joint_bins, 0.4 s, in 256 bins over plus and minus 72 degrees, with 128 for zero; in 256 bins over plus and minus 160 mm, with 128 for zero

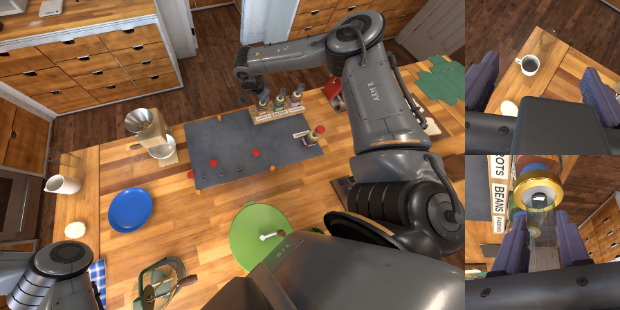R joints 101 43 -131 79 -77 -12 -145, 531 -504 1073, 2 -53 -85, 100 4 -1, 33. L joints 63 10 22 83 10 -104 -33, 686 472 1422, 71 0 -70, 0 -100 0, 94. Torso joints 582. Base. Head -39 69. Camera 203 -36 1689, 28 -23 -93, -63 -77 0

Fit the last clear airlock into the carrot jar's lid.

129 129 128 129 128 128 128 133 128 128 128 128 128 128 128 255 128 128 128 128 128 128
